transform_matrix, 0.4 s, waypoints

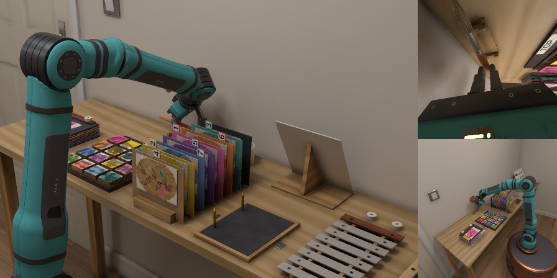R 748 38 66, 30 59 -75, -95 21 -22, 12. Camera -798 -1003 817, 79 47 -40, 51 -86 0
matrix: -0.023 -0.952 0.304 0.748 -0.782 0.207 0.587 0.038 -0.622 -0.224 -0.750 0.066; gripper: 0.012

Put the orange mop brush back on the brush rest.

matrix: 0.145 -0.970 0.196 0.751 -0.788 0.006 0.615 0.031 -0.598 -0.243 -0.764 0.055; gripper: 0.000
